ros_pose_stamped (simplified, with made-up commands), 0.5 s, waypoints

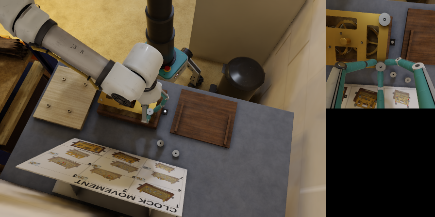R 347 -498 88, 1 0 -100, 100 -6 1, 22, tips 0 -17 200, 14 9 200, -16 9 200. Base. Camera 573 -717 872, -23 30 -93, 79 61 0
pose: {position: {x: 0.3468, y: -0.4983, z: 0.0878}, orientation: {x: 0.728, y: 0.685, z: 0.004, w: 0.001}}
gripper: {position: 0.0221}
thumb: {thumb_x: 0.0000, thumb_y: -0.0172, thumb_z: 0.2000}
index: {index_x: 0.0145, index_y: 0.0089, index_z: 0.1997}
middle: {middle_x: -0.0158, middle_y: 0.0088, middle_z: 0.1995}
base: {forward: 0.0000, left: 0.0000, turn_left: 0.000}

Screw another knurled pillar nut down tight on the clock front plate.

pose: {position: {x: 0.3467, y: -0.4985, z: 0.0874}, orientation: {x: 0.874, y: 0.485, z: 0.003, w: 0.001}}
gripper: {position: 0.0043}
thumb: {thumb_x: 0.0000, thumb_y: -0.0094, thumb_z: 0.1969}
index: {index_x: 0.0036, index_y: 0.0026, index_z: 0.1952}
middle: {middle_x: -0.0033, middle_y: 0.0012, middle_z: 0.1956}
base: {forward: 0.0001, left: -0.0001, turn_left: 0.000}
